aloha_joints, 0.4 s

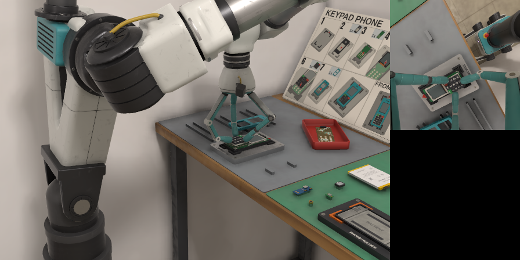R joints 125 17 -122 112 -72 62 140, 413 18 11, 1 -3 -100, -54 84 -3, 32, tips 0 -23 167, 18 10 167, -20 12 167. Torso joints 249. Camera -221 -925 537, 44 81 -39, 87 -49 -1
[2.183, 0.289, -2.135, 1.951, -1.264, 1.074, 2.450, 0.18, 0.000, -0.023, 0.167, 0.018, 0.010, 0.167, -0.020, 0.012, 0.167, 0.249]

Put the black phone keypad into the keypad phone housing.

[2.168, 0.284, -2.139, 1.938, -1.259, 1.078, 2.437, 0.10, 0.000, -0.018, 0.165, 0.014, 0.008, 0.165, -0.015, 0.008, 0.164, 0.249]
